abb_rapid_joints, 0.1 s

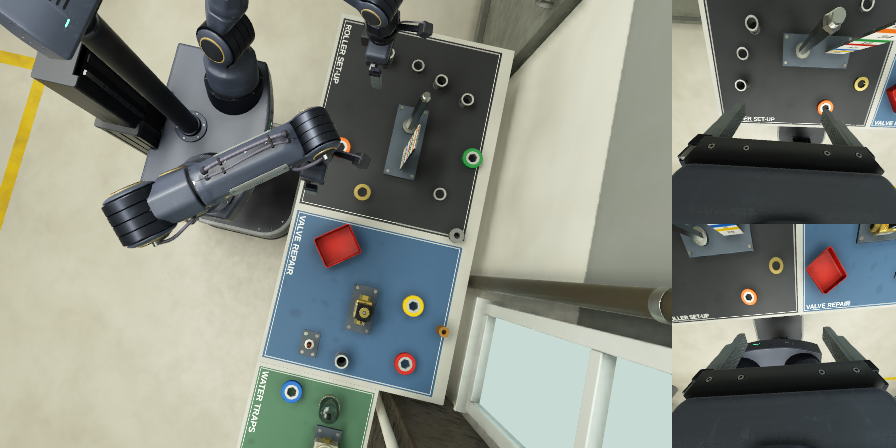R joints -33 13 3 89 -17 90 38, 368 -81 316, 0 0 -100, 0 -100 0, 110. L joints -16 12 -2 93 -21 73 15, 452 205 261, 13 -1 -99, -5 -100 0, 110. Torso joints 464. Base. Camera 451 -285 1252, -2 9 -100, 97 23 0
T_ROB_R: MoveAbsJ [-33.3,12.8,3.4,89.5,-16.7,90.1,38.5], vmax, fine, tool0;
T_ROB_R: g_MoveTo 110.0;
T_ROB_L: MoveAbsJ [-15.5,11.9,-2.3,92.7,-21.3,73.4,15.1], vmax, fine, tool0;
T_ROB_L: g_MoveTo 110.0;
Set_torso [464.5];
Set_base [0.0,0.0,0.0];

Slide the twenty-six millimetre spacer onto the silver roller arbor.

T_ROB_L: MoveAbsJ [-11.6,15.1,-3.5,94.4,-22.2,60.2,10.0], vmax, fine, tool0;
T_ROB_L: g_MoveTo 70.0;
Set_base [-0.1,0.0,0.0];
